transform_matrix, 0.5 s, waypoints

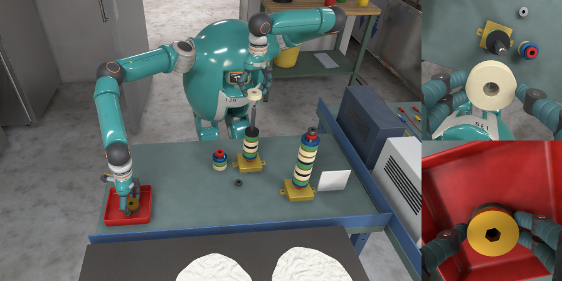R 478 -556 28, -1 0 -100, -89 47 0, 48, tips 0 -33 145, 12 31 147, -12 33 147. L 379 -61 321, 0 0 -100, 2 -100 0, 48, tips 0 33 145, 12 -32 146, -12 -32 147. Base. Camera 1254 -534 913, -73 26 -64, 34 94 -1
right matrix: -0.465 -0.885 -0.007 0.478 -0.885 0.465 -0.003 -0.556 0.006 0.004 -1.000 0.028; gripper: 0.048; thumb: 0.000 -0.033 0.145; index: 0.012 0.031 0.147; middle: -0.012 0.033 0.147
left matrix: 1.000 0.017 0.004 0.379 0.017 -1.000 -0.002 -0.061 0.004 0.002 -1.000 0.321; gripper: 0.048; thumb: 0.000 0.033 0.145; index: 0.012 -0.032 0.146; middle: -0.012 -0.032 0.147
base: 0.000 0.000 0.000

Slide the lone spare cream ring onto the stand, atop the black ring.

right matrix: -0.465 -0.885 -0.006 0.478 -0.885 0.465 -0.004 -0.556 0.006 0.004 -1.000 0.026; gripper: 0.056; thumb: 0.000 -0.038 0.146; index: 0.012 0.036 0.147; middle: -0.012 0.038 0.147
left matrix: 1.000 0.017 0.004 0.379 0.017 -1.000 -0.002 -0.060 0.004 0.002 -1.000 0.321; gripper: 0.033; thumb: 0.000 0.022 0.143; index: 0.012 -0.024 0.145; middle: -0.012 -0.023 0.145
